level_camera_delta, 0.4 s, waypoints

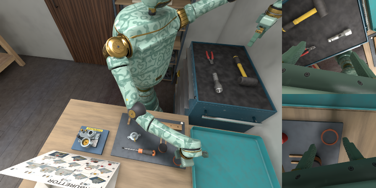R 213 796 162, 1 100 0, 11 0 -99, 66. L 596 391 648, 0 100 0, -75 0 -66, 110. Base. Camera 867, 0 80 60, 100 0 0

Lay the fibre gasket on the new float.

R499548498500500500500 L500500500500500500500
